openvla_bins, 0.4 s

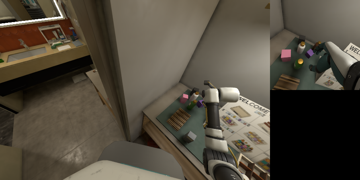R 515 70 653, -8 54 84, 81 -46 37, 50, tips 15 15 124, 24 80 125, 6 80 125, -10 40 65, -21 39 59. Base. Camera 717, 0 -66 -75

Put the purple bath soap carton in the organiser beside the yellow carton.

163 131 177 149 152 174 134 128 128 128 128 127 128 128 127 128 128 127 128 128 128 128 128 128 128
